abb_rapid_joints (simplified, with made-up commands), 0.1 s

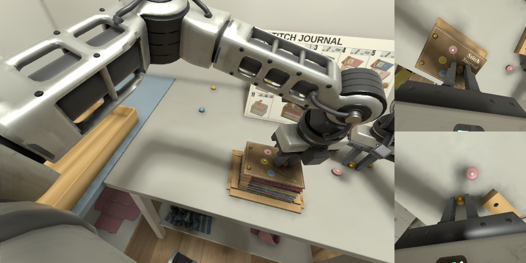R joints 78 34 -88 61 -97 81 -144, 564 -259 13, 0 0 -100, 15 99 0, 22. L joints 101 1 -104 90 -89 81 117, 415 -55 100, 16 9 -98, 49 -87 0, 20. Torso joints 347. Base. Head 25 46. Camera 113 34 442, 63 30 -72, 43 -90 0
T_ROB_R: MoveAbsJ [77.9,34.1,-87.8,61.3,-96.7,81.2,-143.8], v10, fine, tool0;
T_ROB_R: g_MoveTo 21.9;
T_ROB_L: MoveAbsJ [100.6,0.5,-104.3,89.5,-88.7,80.7,117.5], v10, fine, tool0;
T_ROB_L: g_MoveTo 20.0;
Set_torso [347.3];
Set_base [0.0,0.0,0.0];
Set_head [25.2,45.9];

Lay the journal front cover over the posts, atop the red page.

T_ROB_R: g_MoveTo 10.5;
T_ROB_L: MoveAbsJ [100.5,0.5,-104.4,89.5,-88.8,80.6,117.5], v20, fine, tool0;
T_ROB_L: g_MoveTo 27.3;
Set_base [0.0,-0.1,0.0];
